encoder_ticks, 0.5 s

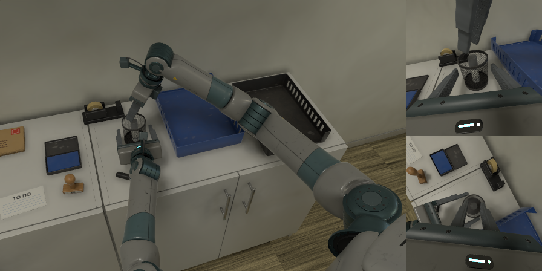R joints 69 40 -38 75 -122 97 9, 790 -410 139, 37 7 -92, 17 -99 -1, 35. L joints 68 -20 -81 43 -153 20 40, 784 -401 58, 62 -71 -35, -75 -66 0, 98. Torso joints 614. Camera 284 247 959, 24 -62 -75, -90 -43 7
2830,2506,1612,2905,657,3156,2149,35,2826,1825,1128,2539,305,2281,2506,98,614

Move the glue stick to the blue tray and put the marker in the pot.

2829,2504,1608,2900,655,3154,2146,35,2824,1796,1133,2478,297,2253,2503,98,614
